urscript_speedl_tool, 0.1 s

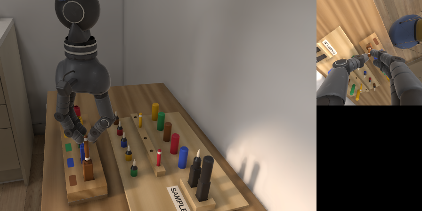R -135 352 506, 0 100 0, -96 0 27, 6, tips 0 -12 176, 15 11 178, -15 22 178. Camera 517, 3 47 88, 100 -6 0

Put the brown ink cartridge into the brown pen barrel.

speedl(in_tool([0.000, 0.002, 0.092, 0.00, 0.00, 0.00]), a=5)
rq_move(255)
set_thumb([0.000, 0.000, 0.000])
set_index([0.000, 0.000, 0.000])
set_middle([0.000, 0.000, 0.000])
